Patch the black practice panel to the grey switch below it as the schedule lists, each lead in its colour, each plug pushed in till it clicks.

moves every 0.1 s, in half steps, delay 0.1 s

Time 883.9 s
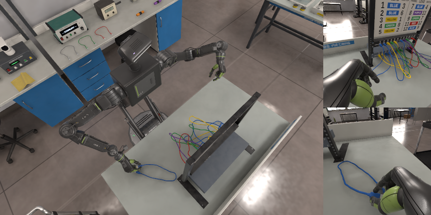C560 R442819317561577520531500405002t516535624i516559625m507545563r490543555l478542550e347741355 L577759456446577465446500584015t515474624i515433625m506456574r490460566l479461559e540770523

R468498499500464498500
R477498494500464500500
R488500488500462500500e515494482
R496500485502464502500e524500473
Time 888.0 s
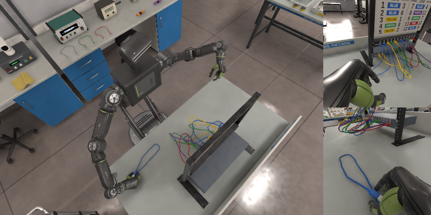C560 R436827305503577564600499496015t516525624i515567625m506544574r490541565l479539559e384769338 L577759456446576465446500584015t515474624i515433625m506456574r490460566l479461559e540770523

Rt500515497i502487497m500500497r500500497l501500497
Rt500518496i502484496m500500497
R498502502t499512497i501489497m500500497r500500497
R500490502t498503500i500498500m500500497r500500497l501501498
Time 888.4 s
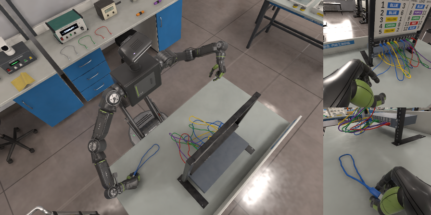C560 R436828305503577564600500496000t518538621i517555622m506544571r490541562l479539557e384769338 L577759456446577465446500584015t515474624i515433625m506456574r490460566l479461559e540770523

R501472496t497492503i498509503m500500497l500500498
R500448486m500500497r500501498l500501498
R500428476t499494502i499506502m500499500r500501501l500500501
R499420464i500501501m500499502r500500502l500500502
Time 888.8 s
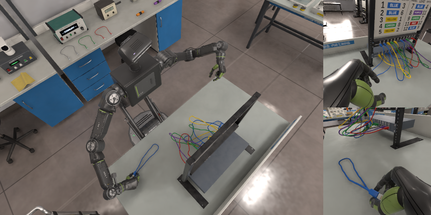C560 R436818302503577564600500496008t515531624i515563625m507544568r490541560l479540555e382765336 L577759456446577465446500584015t515474624i515433625m506456574r490460566l479461559e540770523

R498426459t500495500i500504500m500500506r500499506l500499505
R499444469
R498470486m500500502r500500502
R499490496m500500502r500500501
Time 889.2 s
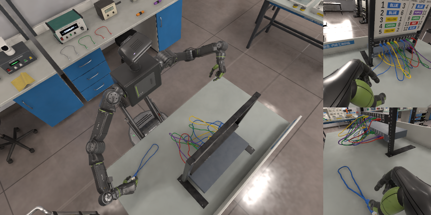C560 R436807296503577564600500496014t515527624i515567625m507544573r490540566l479539559e386760332 L577759456446577465446500584015t515474624i515433625m506456574r490460566l479461559e540770523

hold
hold
R498494502
R498490500
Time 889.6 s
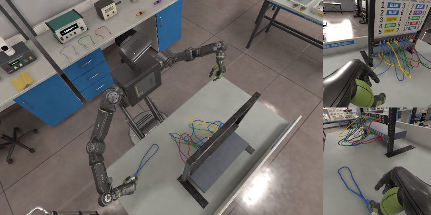C560 R436806296503577564600500496014t515526624i515567625m507543575r490540566l479539559e386760332 L577759456446577465446500584015t515474624i515433625m506456574r490460566l479461559e540770523

R498490500
R500490500500500498500
hold
R498496502
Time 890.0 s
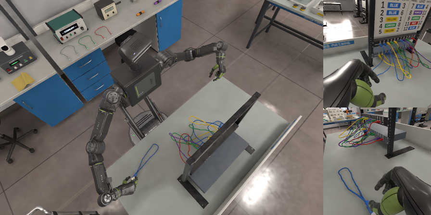C560 R436805295503577564600499496014t515526624i515567625m507543575r490540566l479539559e386759332 L577759456446577465446500584015t515474624i515433625m506456574r490460566l479461559e540770523

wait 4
R500498502
hold
hold
hold
R496504501500506500500
R492512501500512500500
R484524500500522500500
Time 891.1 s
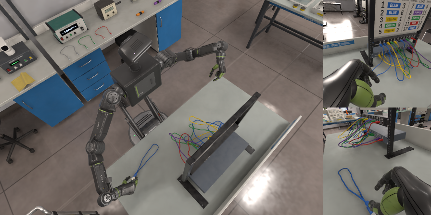C560 R436806295505577564600499493014t515526624i515567625m507543575r490540566l479539560e384760333 L577759456446577465446500584015t515474624i515433625m506456574r490460566l479461559e540770523

R478534501500530500500
R476538498500534500500
R478536499500532500500
R482526499500524500500
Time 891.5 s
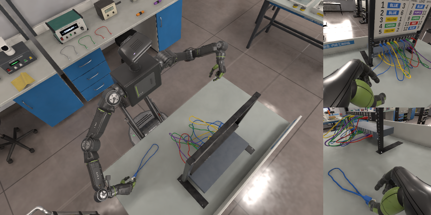C560 R432813295519577562596500472014t515526624i515567625m507543575r490540566l479539560e374762338 L577759456446577465446500584015t515474624i515433625m506456574r490460566l479461559e540770523

R488516500500516500500
R496506499500508500500
hold
hold
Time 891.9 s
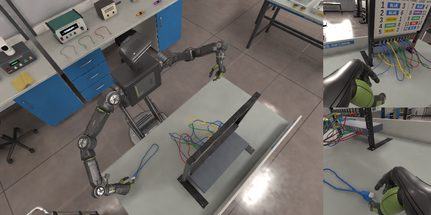C560 R430816294525576560592500462014t515526624i515567625m507543575r490540566l479539560e371762340 L577759456446577465446500584015t515474624i515433625m506456574r490460566l479461559e540770523

R498500502
R499500504
R504504511
R511510518500498500500
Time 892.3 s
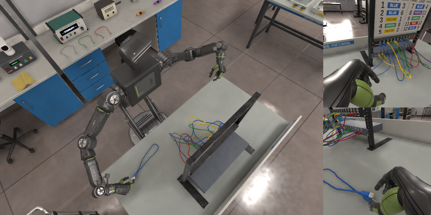C560 R431817295525577560592500462014t515526624i515567625m507543575r490540566l479539560e371762341 L577759456446577465446500584015t515474624i515433625m506456574r490460566l479461559e540770523

R520518529500496500500
R525524536498496500500
R520526531
R511526520500498500500
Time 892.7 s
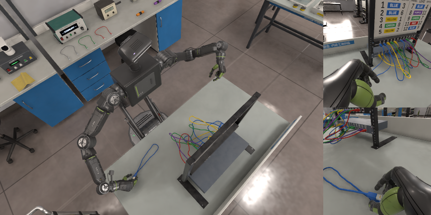C560 R435822301523577560593500464014t515526624i515567625m507543575r490540566l479539560e369763342 L577759456446577465446500584015t515474624i515433625m506456574r490460566l479461559e540770523

R506522511
R502514502
R500506500
hold
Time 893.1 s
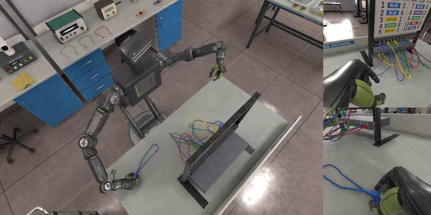C560 R436826303523577560594500465014t515526624i515567625m507543575r490540566l479539560e371765343 L577759456446577465446500584015t515474624i515433625m506456574r490460566l479461559e540770523

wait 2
Rt500505500i500497500
hold
Ri500496500
Rt500504500i500496500
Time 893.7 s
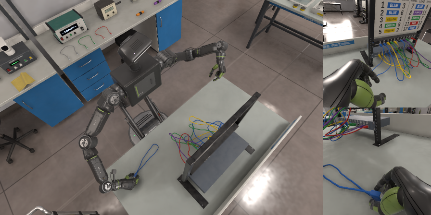C560 R436826303523577560594500465009t515531624i515565625m507543575r490540566l479539560e371765343 L577759456446577465446500584015t515474624i515433625m506456574r490460566l479461559e540770523

Rt500504500
Rt500504500i500496500
Rt500504500i500496500
Rt500504500
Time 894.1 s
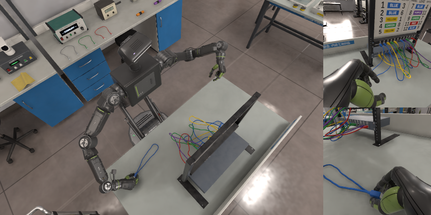C560 R436826303523577560594500465003t515534625i515561625m507543575r490540566l479539560e371765343 L577759456446577465446500584015t515474624i515433625m506456574r490460566l479461559e540770523

Rt500503499i500497499m500500499
Rt501509497i502491497m500500497r500500498l500500498
Rt501515494i502485494r500500497l501500497
Rt502516494i503485494m500500497
